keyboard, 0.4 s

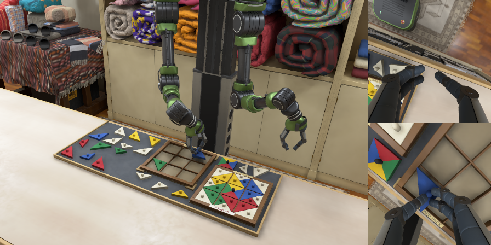R 85 840 1285, 13 99 1, -93 13 -34, 3, tips 0 -12 145, 12 11 148, -12 5 145. L 500 772 1225, 0 100 0, 98 0 -19, 20, tips 0 19 146, 12 -18 146, -12 -18 146. Base. Camera 1809, 1 48 88, 100 -3 0

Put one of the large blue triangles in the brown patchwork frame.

R> d2 x3 index 0 -1 0
